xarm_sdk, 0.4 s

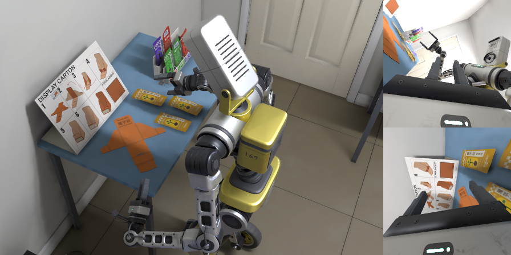R 458 -224 933, 90 8 -43, -40 -28 -87, 102. L 280 227 895, 27 -86 44, -57 23 79, 30. Base. Camera -318 1042 2363, 29 -59 -76, -88 -47 2
right.set_servo_cartesian([458.3, -224.2, 932.7, -116.5, -12.9, -78.6])
right.set_gripper_position(788)
left.set_servo_cartesian([279.8, 226.5, 895.1, 60.9, -25.5, 30.6])
left.set_gripper_position(231)
base.move(0.0, 0.0, 0.0)

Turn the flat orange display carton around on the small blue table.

right.set_servo_cartesian([463.3, -165.1, 921.6, -93.8, -50.1, -72.6])
left.set_servo_cartesian([235.6, 269.8, 793.5, 84.3, -2.3, 45.5])
base.move(0.1, 0.0, 0.0)
